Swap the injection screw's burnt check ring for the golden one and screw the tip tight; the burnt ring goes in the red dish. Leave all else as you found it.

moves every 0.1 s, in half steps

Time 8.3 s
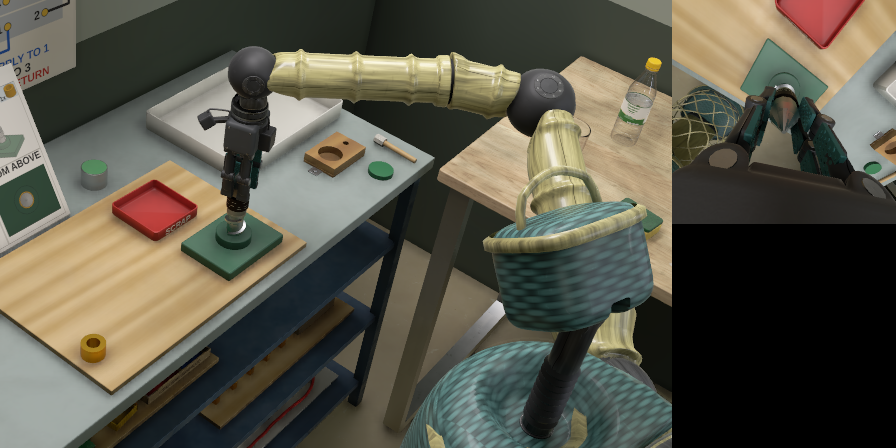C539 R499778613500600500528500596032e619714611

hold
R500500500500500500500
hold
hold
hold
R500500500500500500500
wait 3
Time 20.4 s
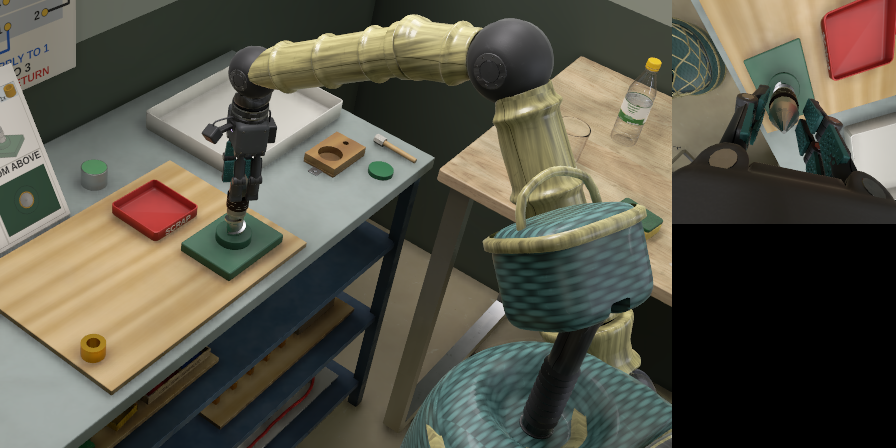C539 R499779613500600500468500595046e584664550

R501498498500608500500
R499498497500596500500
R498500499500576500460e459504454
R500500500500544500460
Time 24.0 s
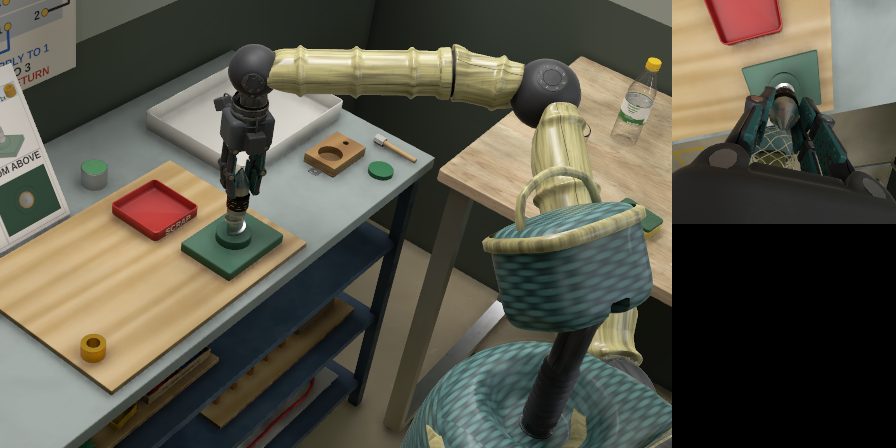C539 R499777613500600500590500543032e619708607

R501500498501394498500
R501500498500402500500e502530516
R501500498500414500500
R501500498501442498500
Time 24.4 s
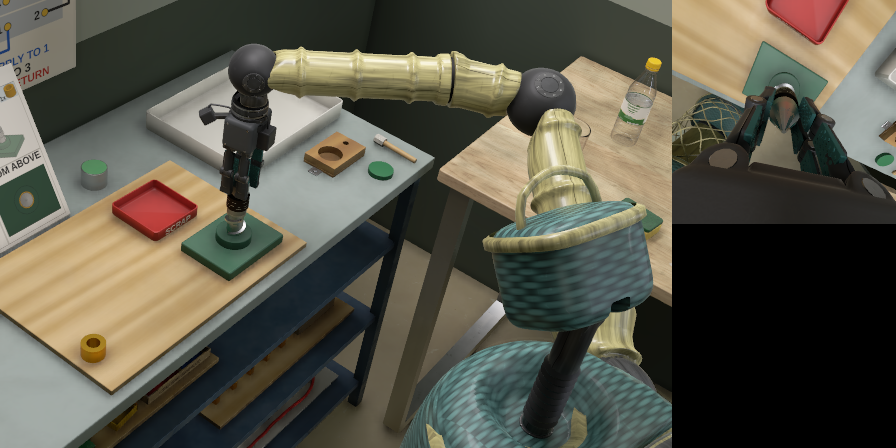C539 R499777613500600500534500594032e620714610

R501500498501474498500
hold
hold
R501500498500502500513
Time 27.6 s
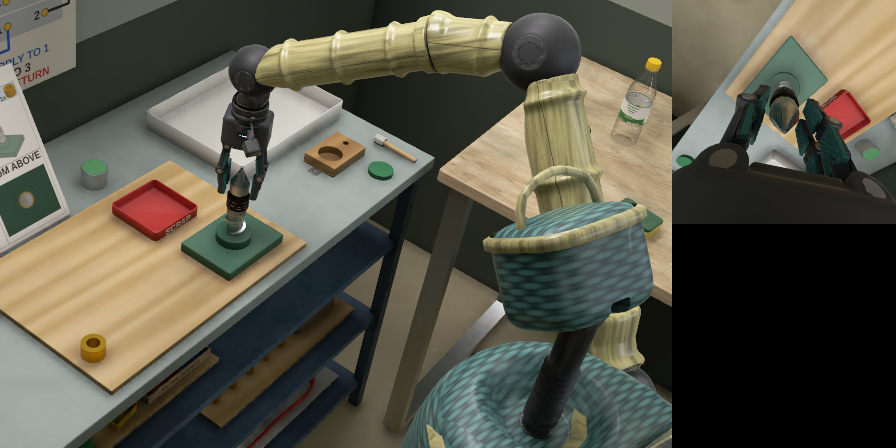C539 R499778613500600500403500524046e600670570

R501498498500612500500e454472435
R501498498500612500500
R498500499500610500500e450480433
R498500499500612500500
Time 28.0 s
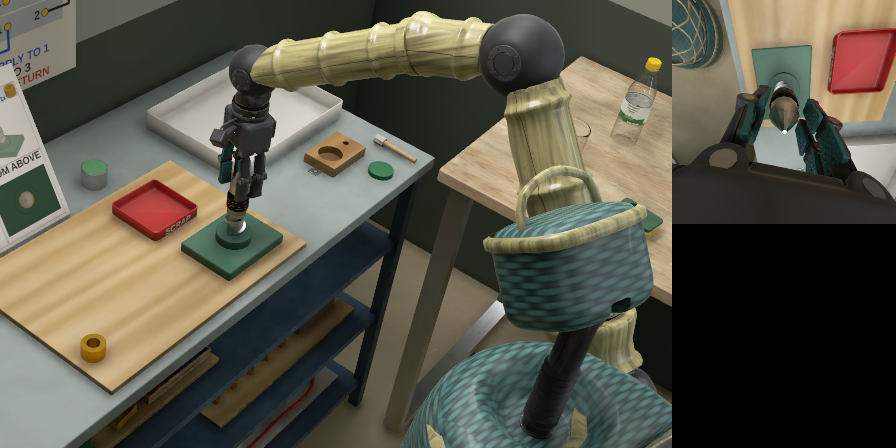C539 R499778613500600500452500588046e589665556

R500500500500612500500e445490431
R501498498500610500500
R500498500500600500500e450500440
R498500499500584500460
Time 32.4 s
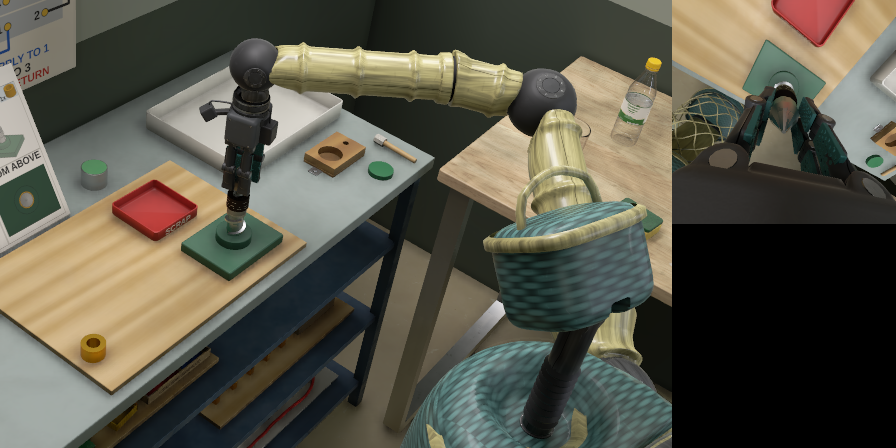C539 R499774613500600500530500595033e620714611

R499496497
hold
hold
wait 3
R499498497
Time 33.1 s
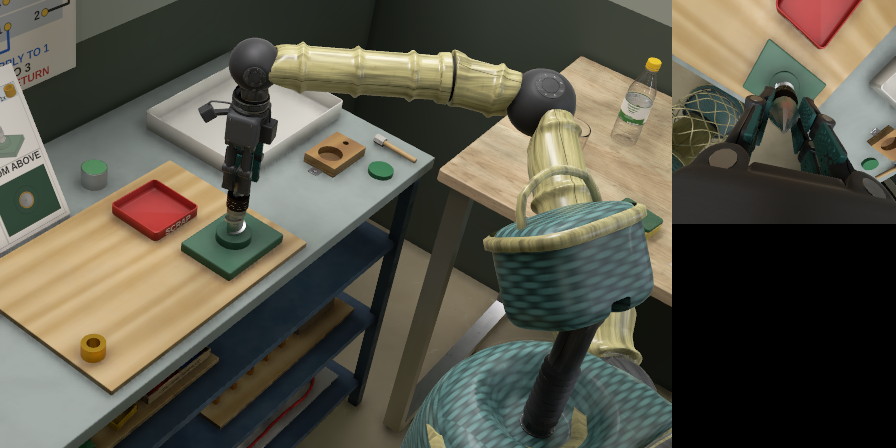C539 R499774613500600500529500596033e620714611

hold
hold
hold
R496484494
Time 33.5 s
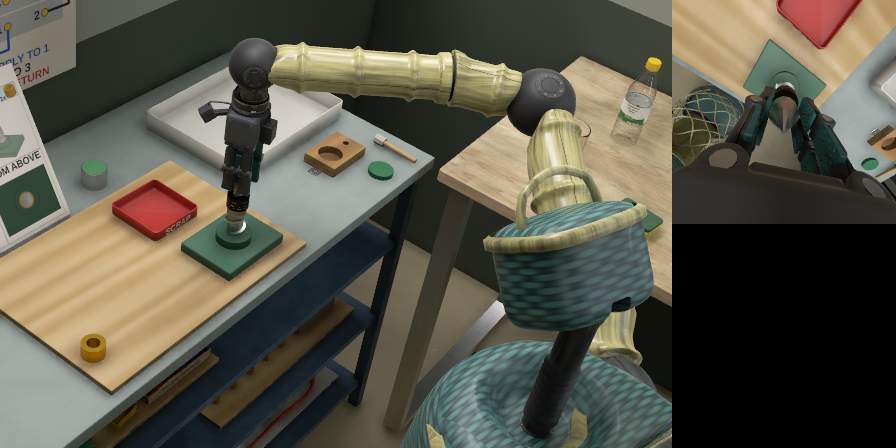C539 R499774613500600500529500596033e619714611

R489474485
R472490464
R456518445e455500489
R443548430e439510489
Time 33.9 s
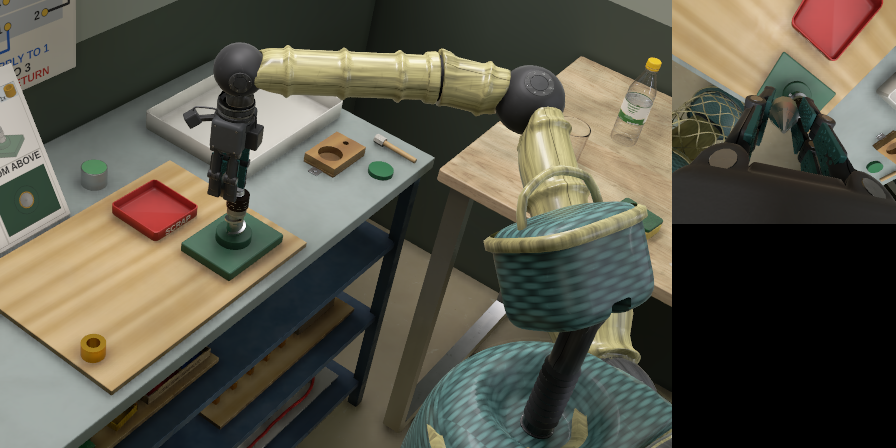C539 R493774606500600500529500596033e614712609

R438568421e432518491
R441582423e434524492
R447590430e434532492
R456598445e443538496
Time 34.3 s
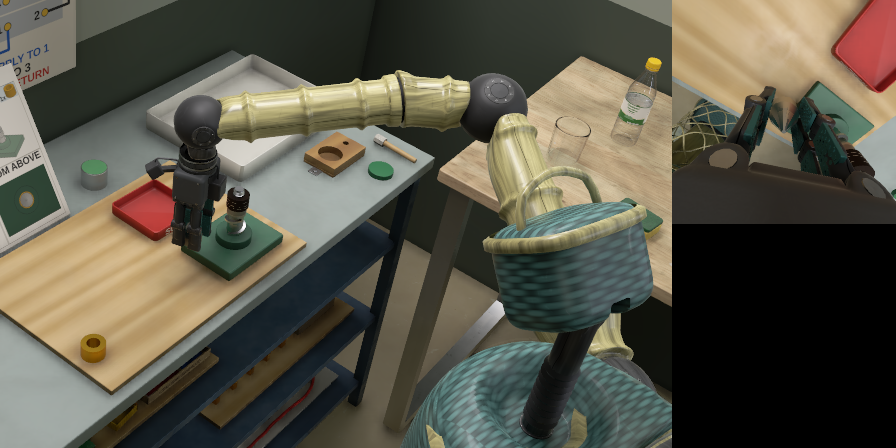C539 R479793588500600500529500596033e599717607

R467598460e452540499
R483580478e472536504
R495558491502500501500e487528505
R502538501
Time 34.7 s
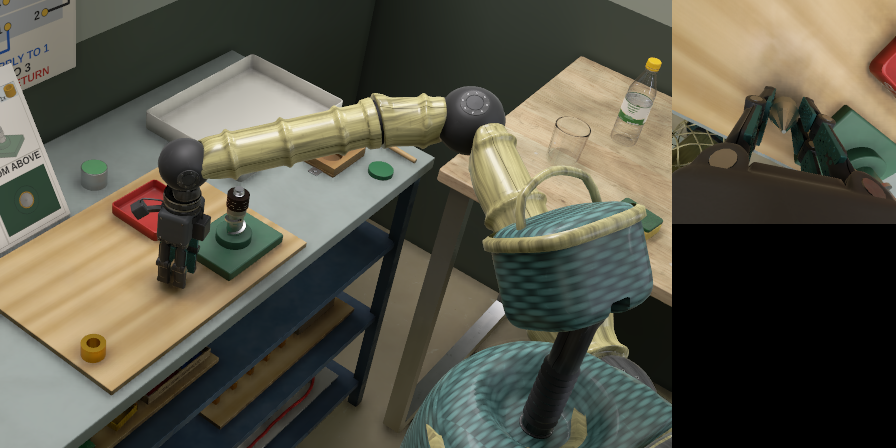C539 R476809584500600500529500596033e592725607

R502528501
R500514500
hold
hold
R500500500
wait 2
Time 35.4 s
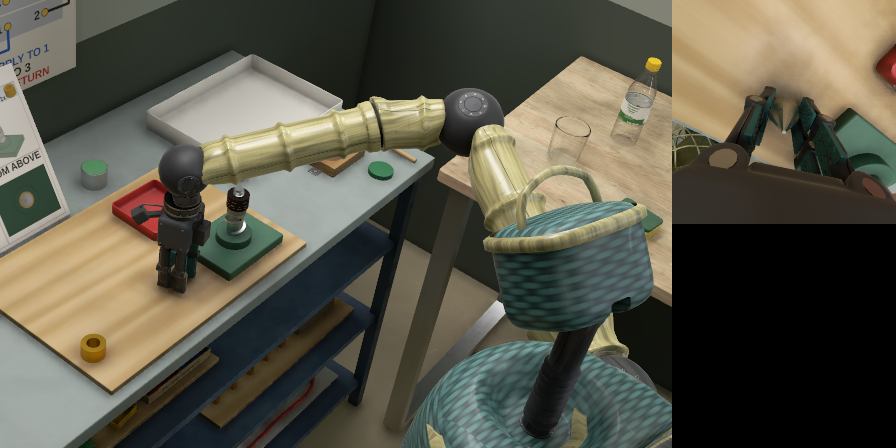C539 R476811584500600500529500596033e591726607

hold
R500498500
hold
hold
hold
R500500500500500500523
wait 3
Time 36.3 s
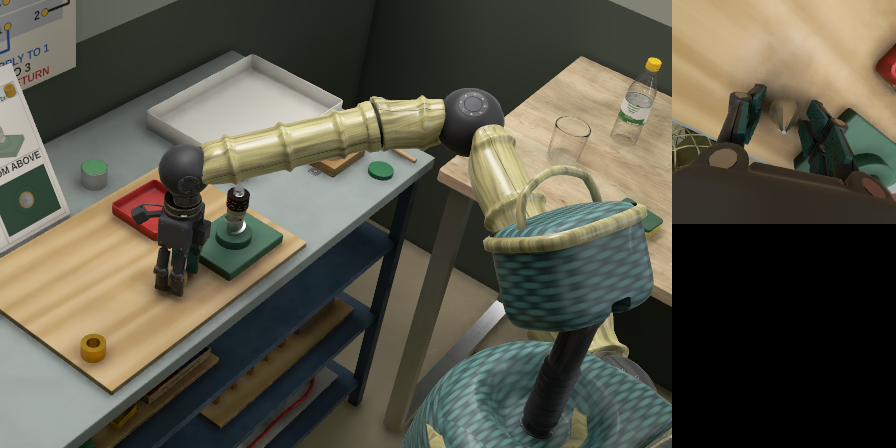C539 R476811585500600500529500596056e591726607

R501496498
R501480498
R502456501500500500503
R506424507e517472496
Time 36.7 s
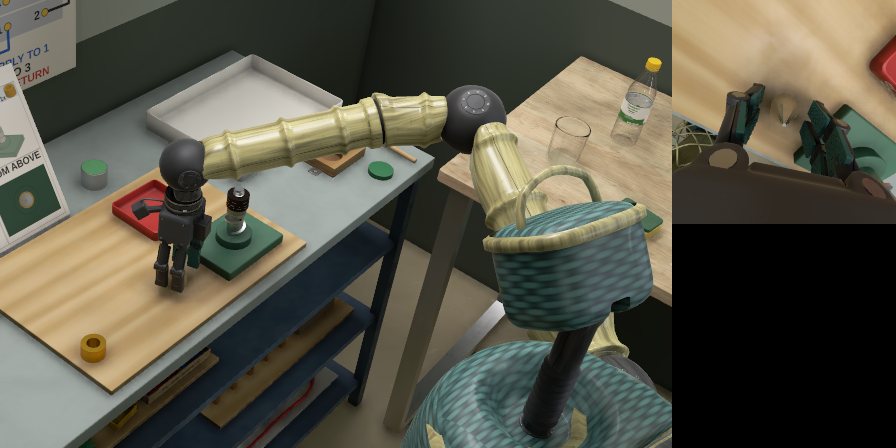C539 R476809584500600500529500596059e592723607

R513402516
R522390529
R535392541500500500505e548460501
R548404557e560472508
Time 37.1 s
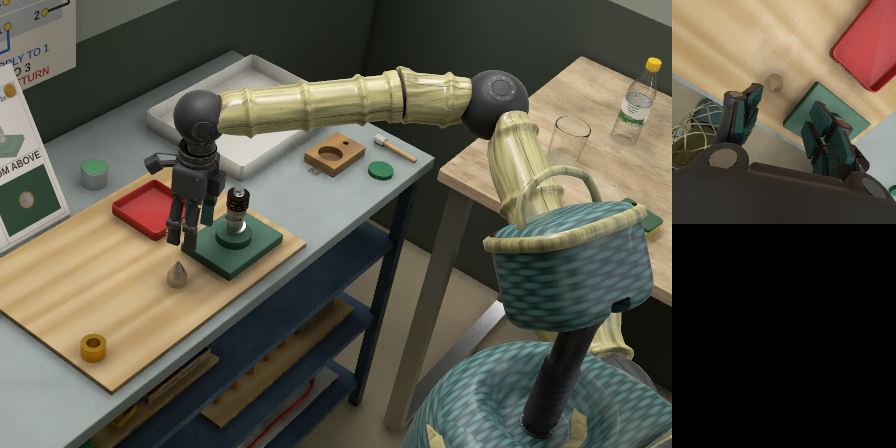C539 R481784590500600501529500596064e601715606

R556422572e565480510
R563446581e566490513
R562466579e563498516
R550494560
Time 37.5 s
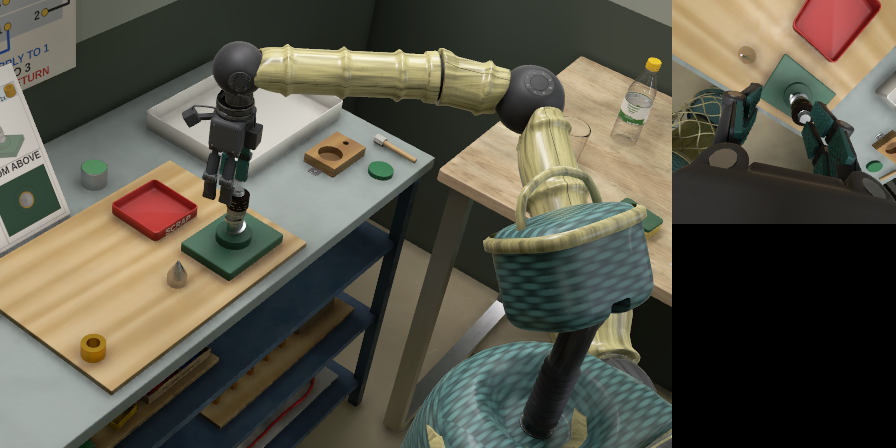C539 R494772607499600500529500596064e615712609

R532512542
R516516520
R504510506
R500506500
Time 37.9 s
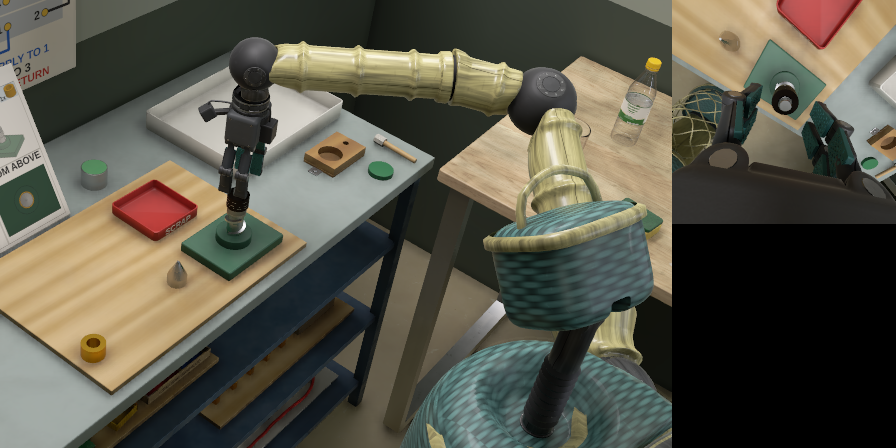C539 R499774613500600500529500596064e620713610

R498504499
hold
hold
R501502498
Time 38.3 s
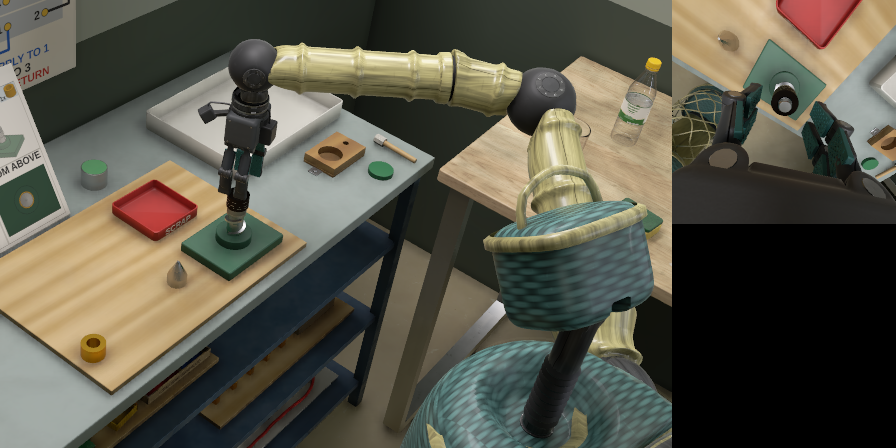C539 R499775613500600500529500596064e619714610

R500512500
R499524502500500500495
R499534502
R500538500500500500496e499520508
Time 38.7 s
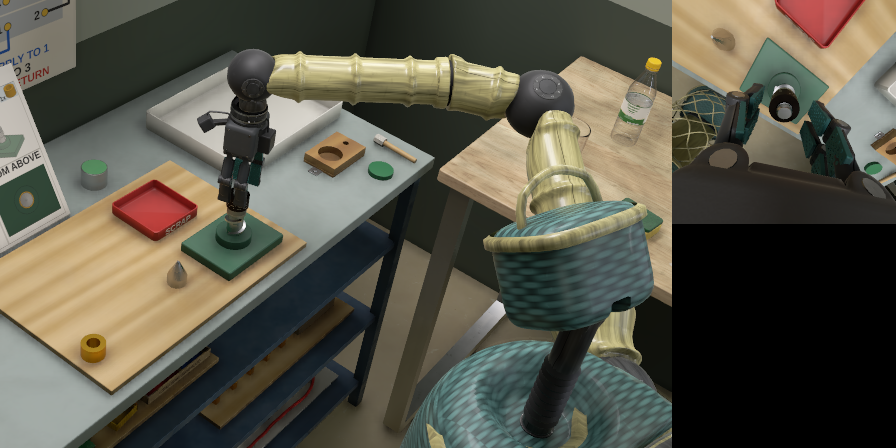C539 R499781613500600500529500596058e619715611

R498534499e499522508
R498528499
hold
R501504498
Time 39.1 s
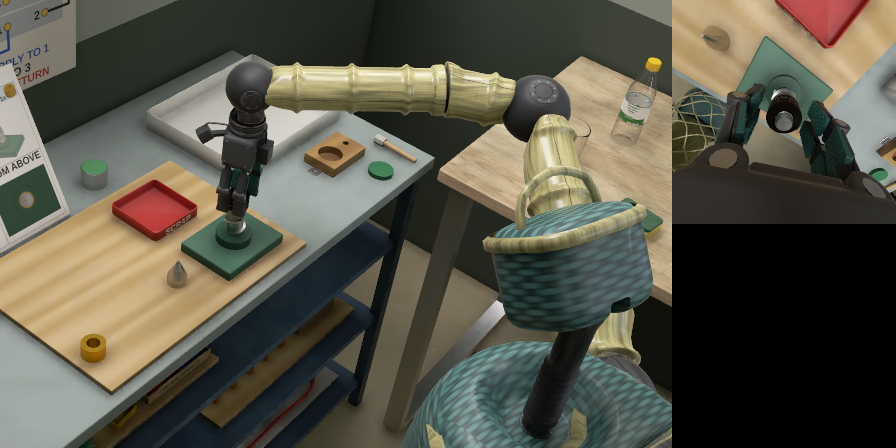C539 R498785613500600500529500596058e619718612

R501498498500500500460
R500500500500500500460
R498500499500500500460
R499500497500500500462
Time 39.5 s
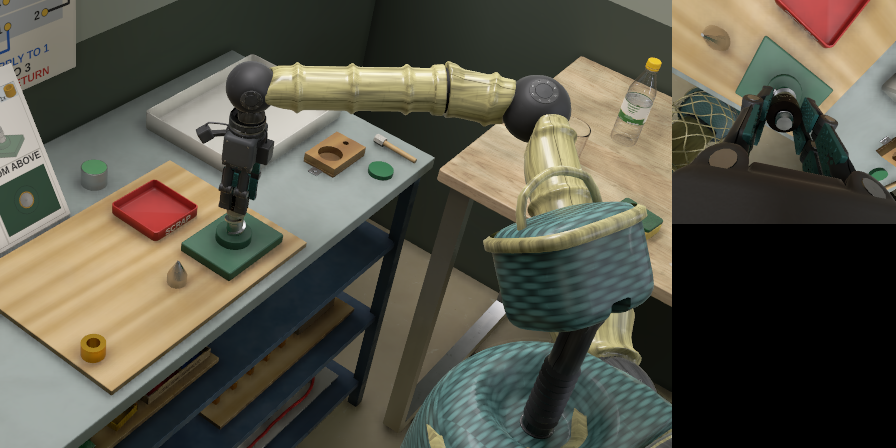C539 R498785613500600500529500596037e619718612

hold
R500500500
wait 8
R500478500
R499454502
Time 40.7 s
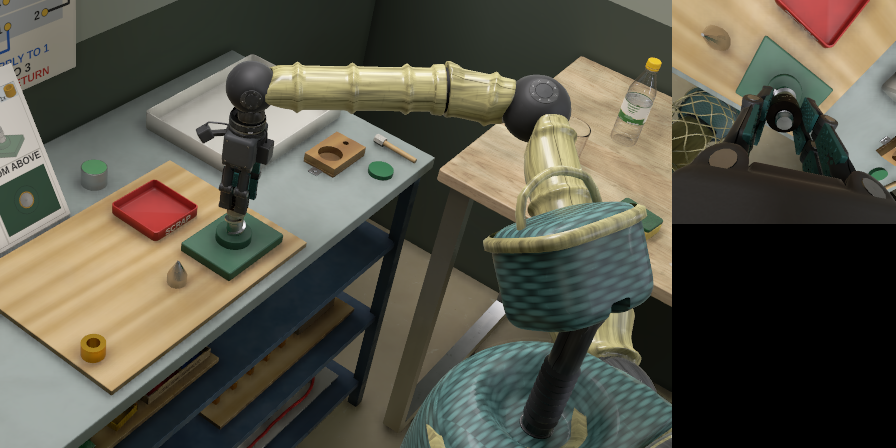C539 R498784613500600500529500596037e619718612

R498430499
R494426500e494476489
R475446509500502500500
R452482521498504499500
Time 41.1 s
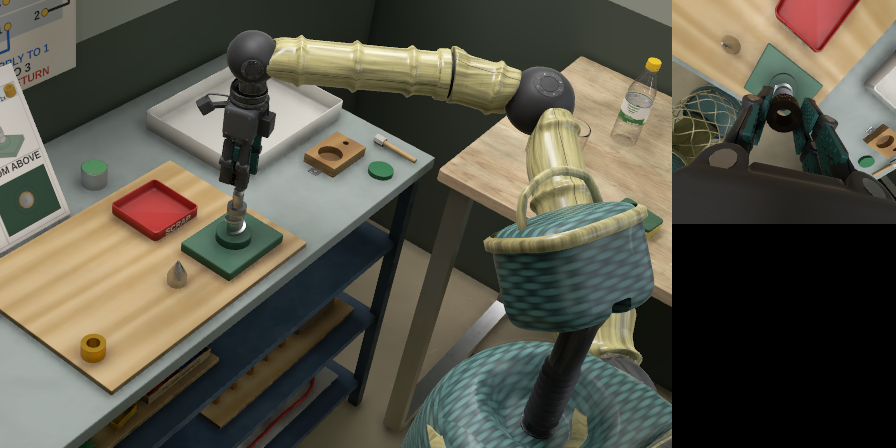C539 R496770614500600500529500596037e617713610

R427520530501506498500
R409546535502508501500e407532489
R404564537502508501500e403548489
R406578538502508501500
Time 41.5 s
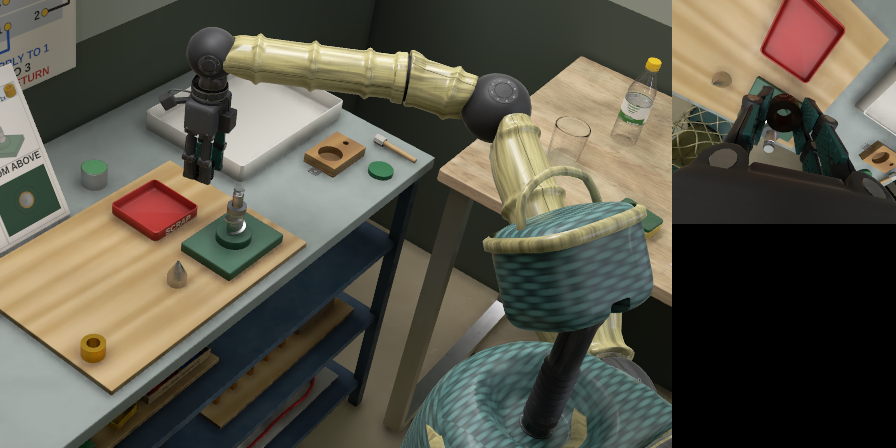C539 R479778621501600499534501594037e598719607

R413582535504508502500
R422580530504508502500
R442568523503506503500
R463554515501504503500e459542494
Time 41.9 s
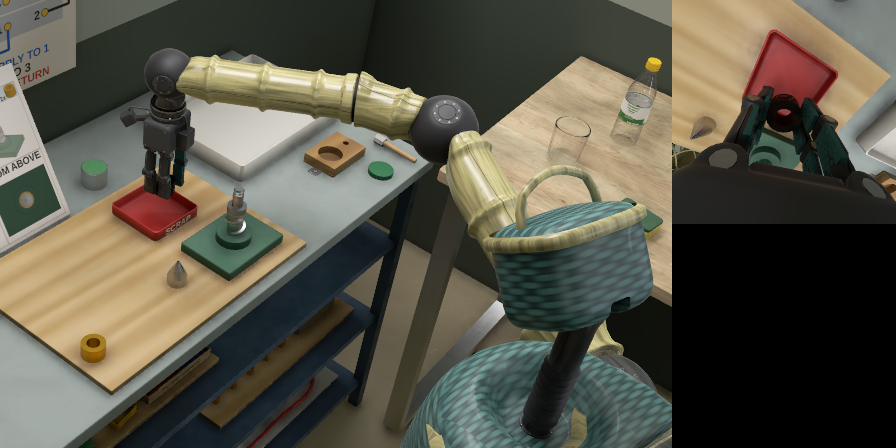C539 R462795628501600499539500592037e580730603

R482532507
R492518503
R498506499502500501500
hold
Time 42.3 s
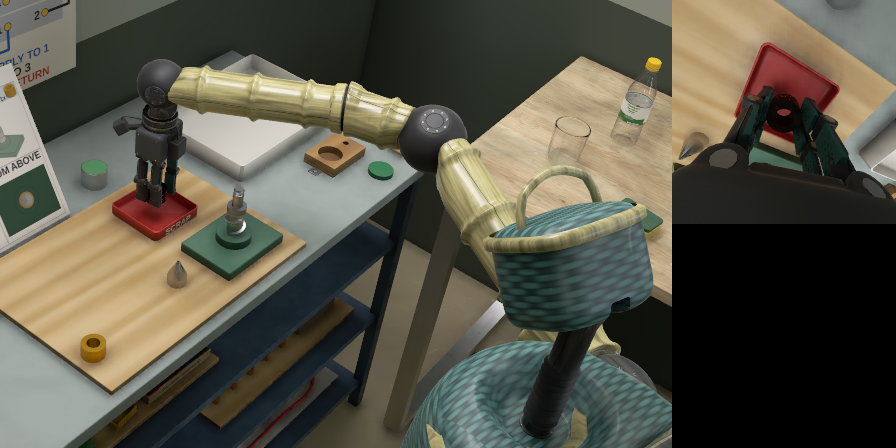C539 R459801629500600500540500592037e577734603

hold
hold
R500514500
R500528500
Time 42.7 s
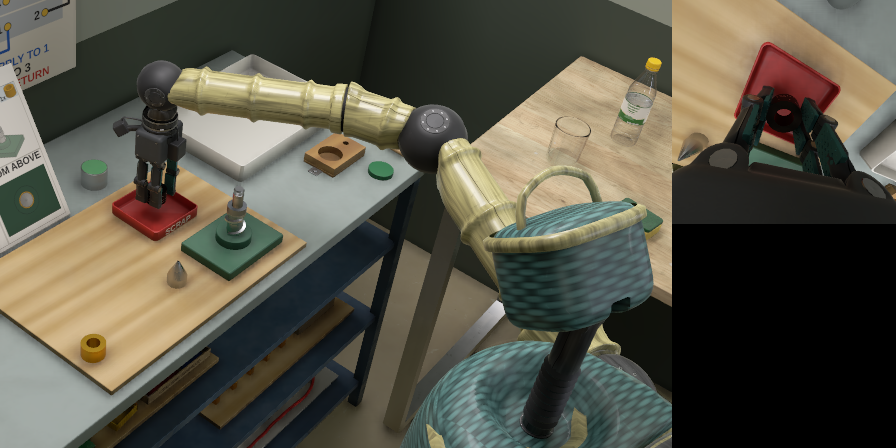C539 R460802629500600500540500592037e577734603

R500536500
R500534500
R501526498
R501518498
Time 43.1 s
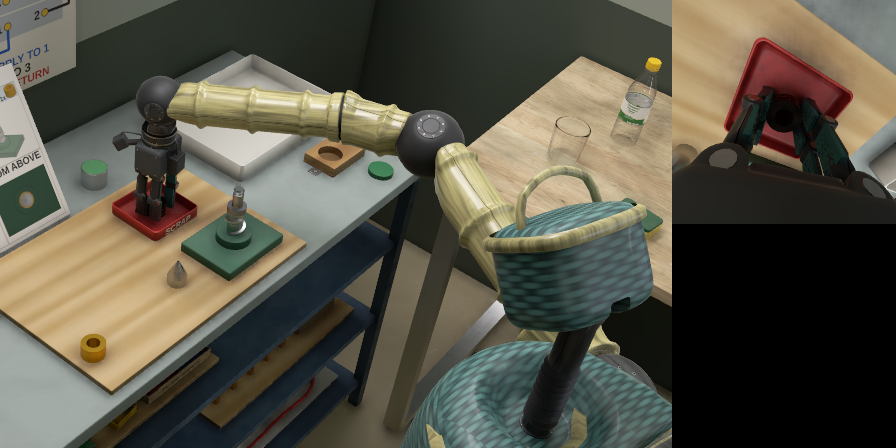C539 R460809629500600500540500592037e577737603

R500510500
hold
hold
R500500500
hold
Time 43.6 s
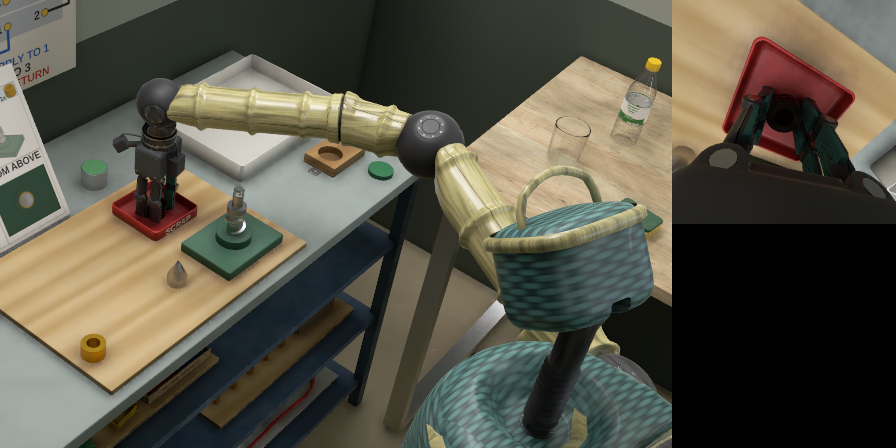C539 R460810629500600500540500592037e577737603

hold
hold
R500498500
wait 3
R501500498500500500520
hold
hold
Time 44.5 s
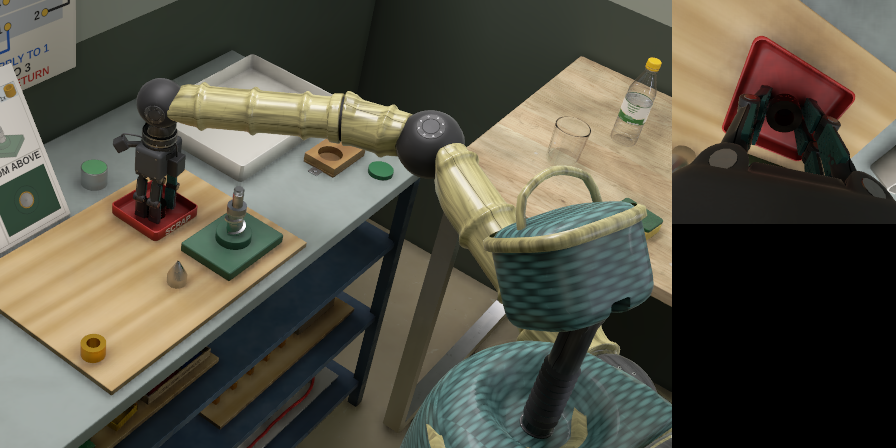C539 R460810629500600500540500592051e577737603

hold
R498496499
R498480499
R499464497
